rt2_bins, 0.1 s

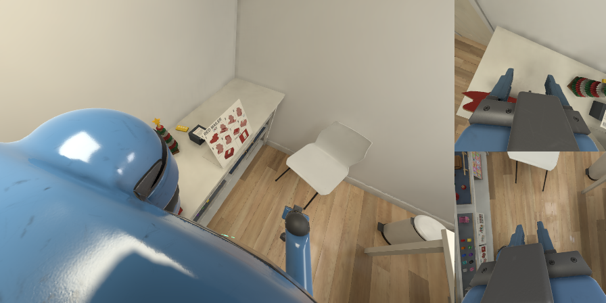R 438 -92 159, 54 -5 -84, 13 -98 14, 30. L 33 687 362, -16 55 -82, 96 27 0, 68. Base. Camera 89 44 912, 48 36 -80, 60 -80 0

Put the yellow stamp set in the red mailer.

0 128 128 128 128 128 128 175 128 128 128 128 128 128 71 145 129 128
